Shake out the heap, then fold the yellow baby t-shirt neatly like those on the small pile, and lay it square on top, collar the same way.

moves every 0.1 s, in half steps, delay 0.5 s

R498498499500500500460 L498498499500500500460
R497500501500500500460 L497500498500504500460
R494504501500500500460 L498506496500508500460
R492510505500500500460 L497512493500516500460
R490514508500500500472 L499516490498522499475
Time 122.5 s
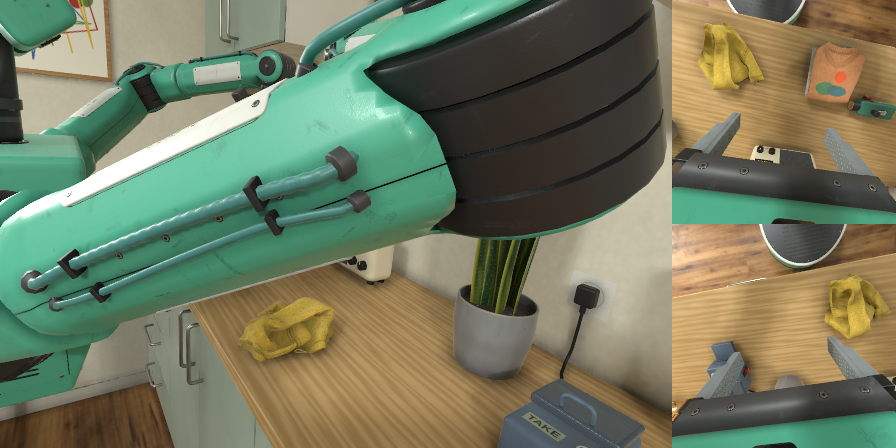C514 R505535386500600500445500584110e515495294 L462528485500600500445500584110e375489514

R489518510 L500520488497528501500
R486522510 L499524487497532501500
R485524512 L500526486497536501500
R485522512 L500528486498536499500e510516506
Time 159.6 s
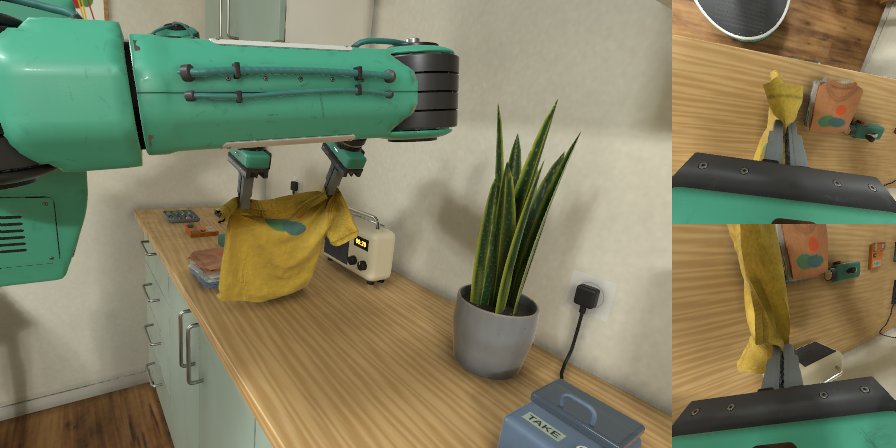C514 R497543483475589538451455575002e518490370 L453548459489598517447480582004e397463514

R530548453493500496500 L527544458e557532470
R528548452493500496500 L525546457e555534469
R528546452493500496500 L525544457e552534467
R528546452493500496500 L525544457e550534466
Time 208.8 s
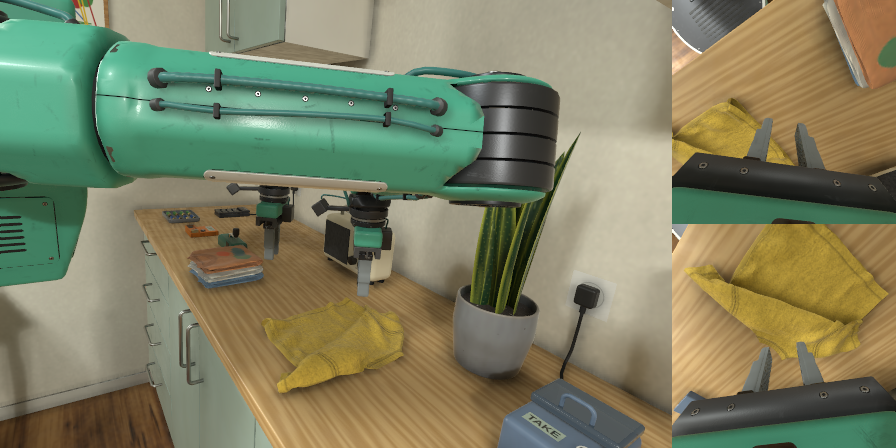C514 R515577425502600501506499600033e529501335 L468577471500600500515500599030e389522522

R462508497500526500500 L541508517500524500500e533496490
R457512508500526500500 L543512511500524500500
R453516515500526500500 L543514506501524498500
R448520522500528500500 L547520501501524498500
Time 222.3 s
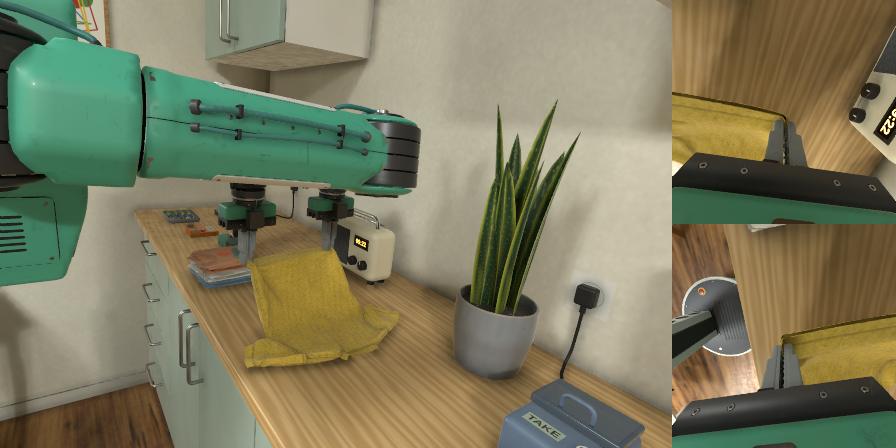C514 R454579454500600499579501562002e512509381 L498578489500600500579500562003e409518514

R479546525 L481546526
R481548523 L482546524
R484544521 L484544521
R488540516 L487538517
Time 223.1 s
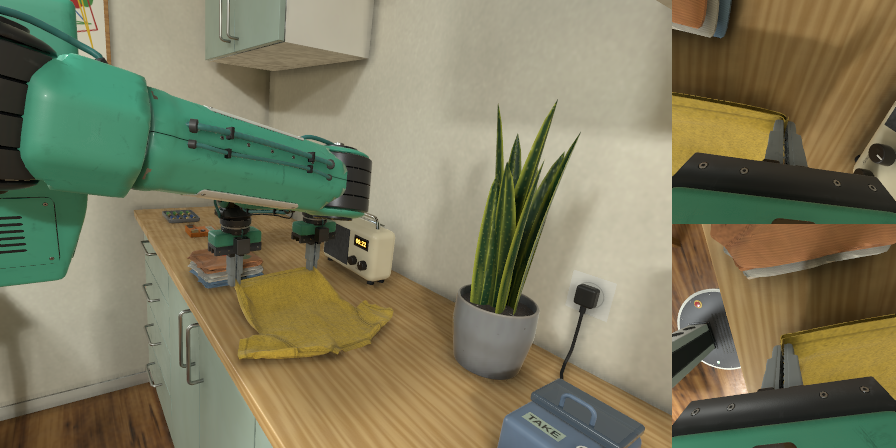C514 R445599468500600499579501562002e499521394 L489597503500600500579500562003e398526518

hold
hold
hold
hold
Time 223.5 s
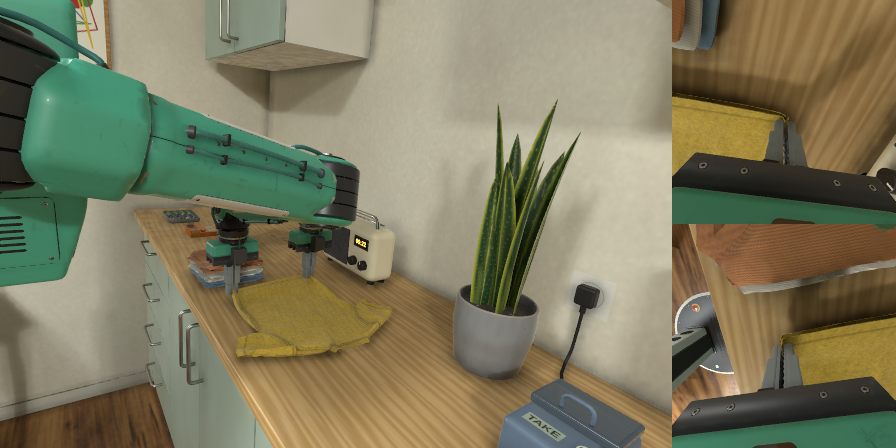C514 R443605471500600500579500562002e495525396 L487603506500600500579500562003e397528518

R500498496
L500496496
R500498496
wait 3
R499502497 L501502498
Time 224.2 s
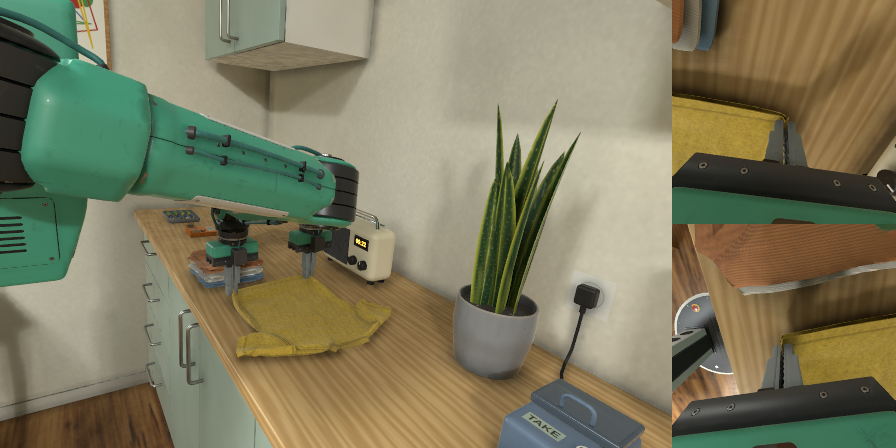C514 R443605471500600500579500562002e494525396 L487603506500600500579500562003e397528518

R498506496 L501508498
R496510495 L499510497
R496508495 L499508497
R498504496
hold
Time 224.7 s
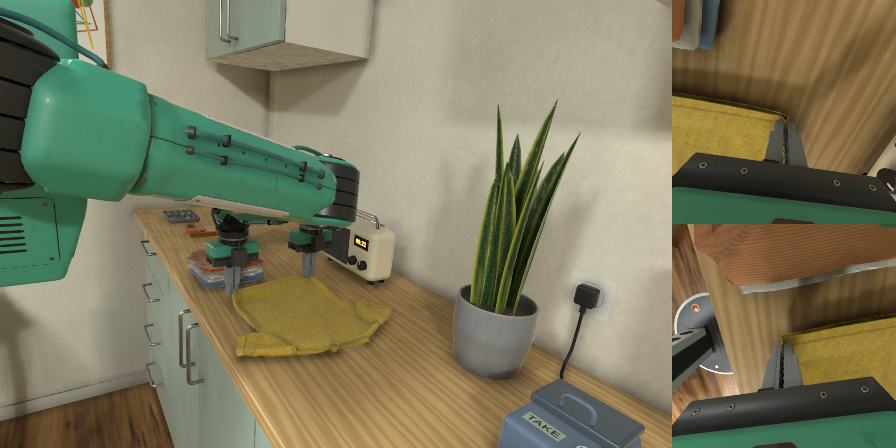C514 R443605470500600500579500562002e495525396 L487603505500600500579500562003e397528518

hold
R499498497500498500524
hold
hold
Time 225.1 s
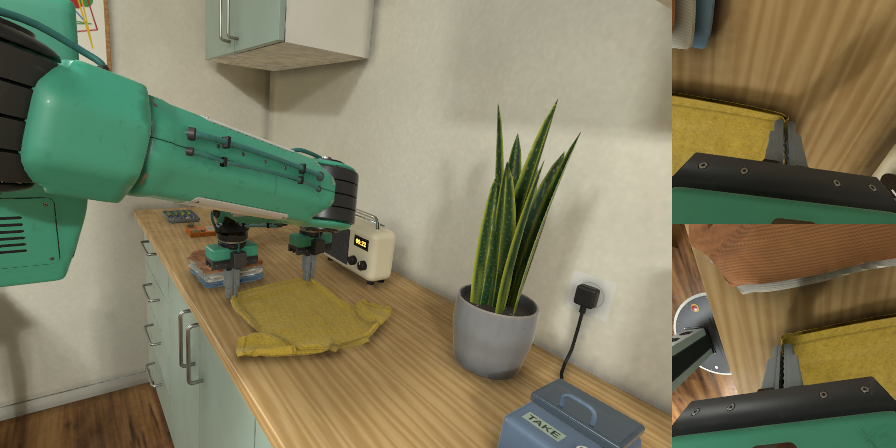C514 R443607470500600500579500562002e494526396 L487605506500600500579500562003e397529518

hold
hold
hold
R499484497500502500500
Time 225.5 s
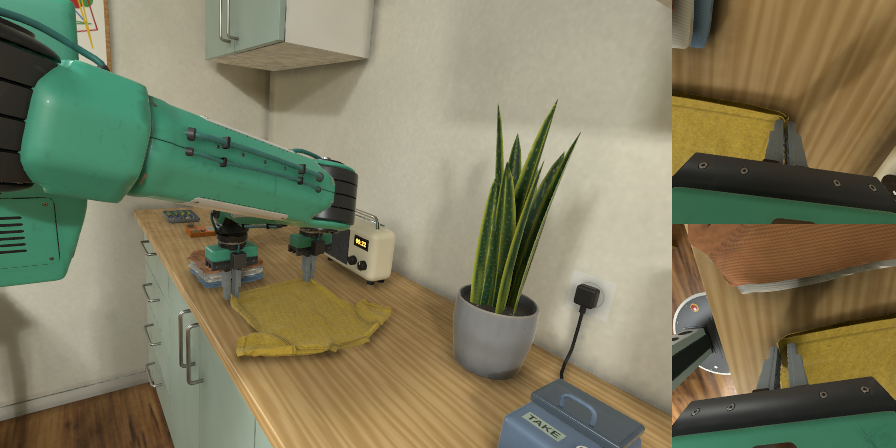C514 R443607470500600500578500562021e494527396 L488605506500600500579500562003e397529517

R499468494
R499450494
R502440494501500498504
R504436490
R510438485
R524440473
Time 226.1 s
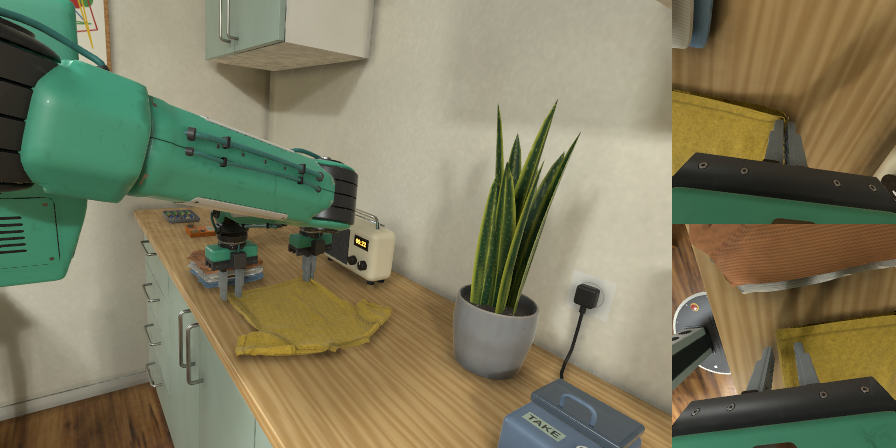C514 R443606470500600500578501562026e494526396 L488605506500600500579500562003e397529517

R540442464500498500500
R554448452500496500500
R565452446500494500500 L499498497
R574456443500494500500
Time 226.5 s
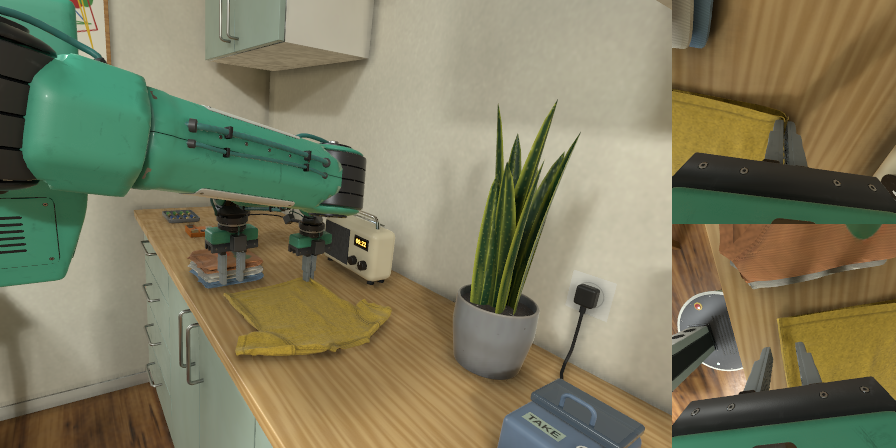C514 R443595469500600500579500562030e497520396 L488605506500600500579500562003e397529518

R576462444499494502500
R577470449497494501500
R576476456498494499500
R571484467500494500500
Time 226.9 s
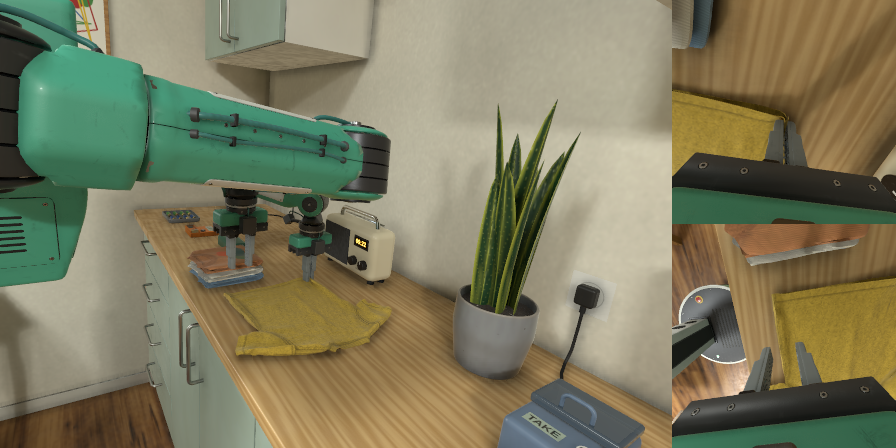C514 R451583463500600500578499563030e506512388 L488605506500600500579500562003e397529517

R565490475500496500500
R565496484500496500500
R566498492500496500500
R569500496500496500500
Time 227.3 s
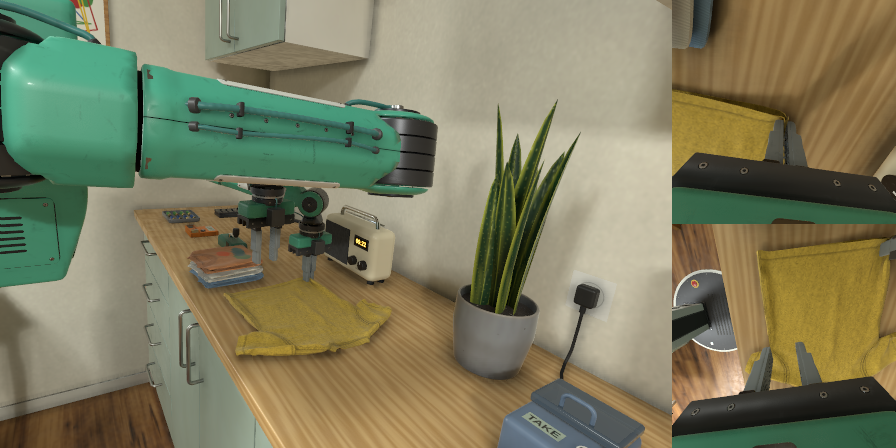C514 R467575452500600500575500566030e517507373 L488606506500600500579500562003e397529518

R573500501
R577500506501496498500e504498490
R581500511e503498492
R583502515500496500500e500498500
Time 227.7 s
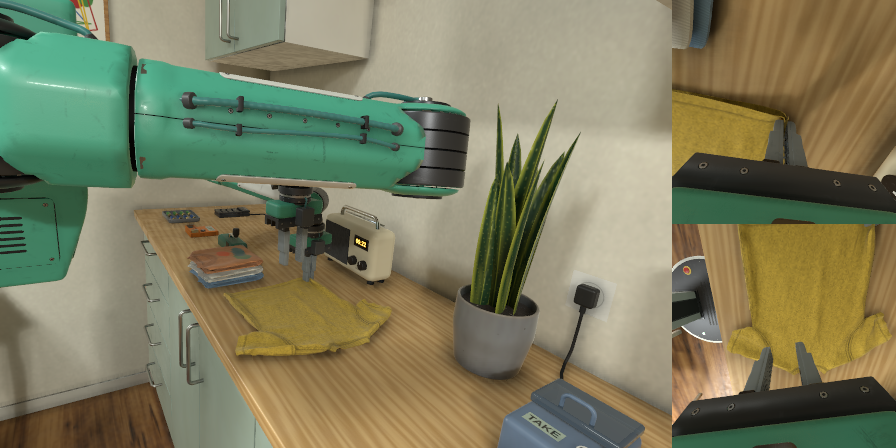C514 R482573447500600500572500569030e522505363 L488606506500600500579500562003e397529518

R584504520500496500500e496504510
R585504526
R586506529501496498500
R581508530
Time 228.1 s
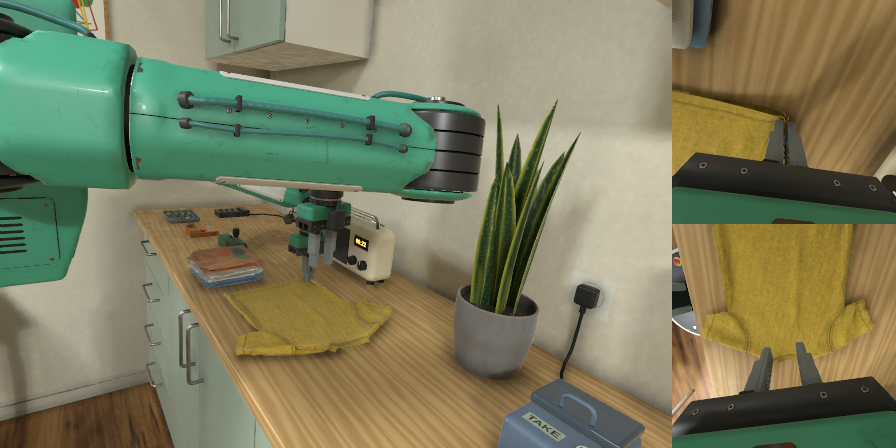C514 R498573447500600500570500571030e524505358 L488605506500600500579500562003e397529518

R569506530
R552506523501498498500
R536504518
R518500509
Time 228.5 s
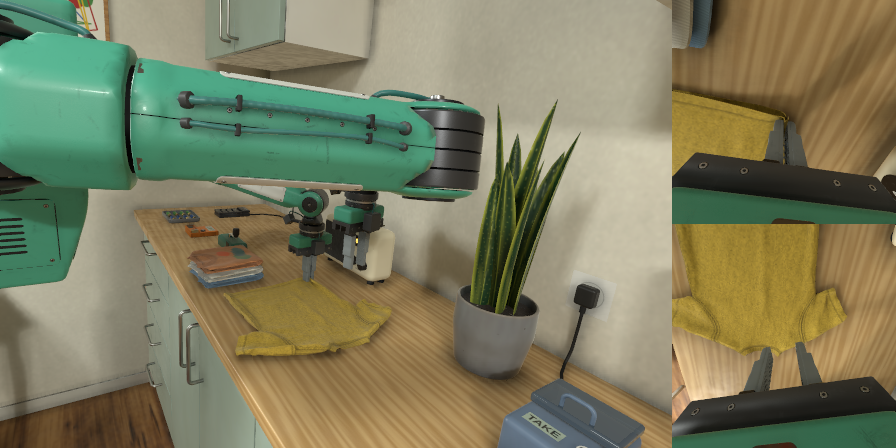C514 R516574452500600500569500573030e523505360 L488605506500600500579500562003e397529518

hold
hold
hold
R502506501500496500500
